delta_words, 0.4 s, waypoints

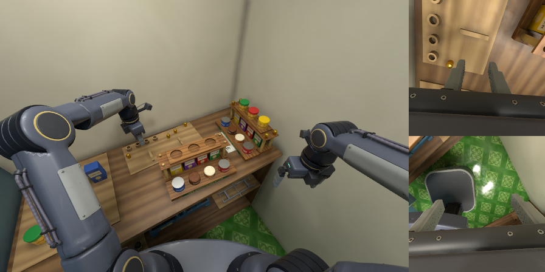R 292 493 254, 0 100 0, 100 0 -1, 110. L -299 564 509, 0 100 -1, 65 -1 -76, 38. Base. Head 1 46. Camera 726, 0 73 69, 100 0 0

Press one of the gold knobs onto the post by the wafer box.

R right 0 L left 88 down 45 away 10 ccw 6 B500500500
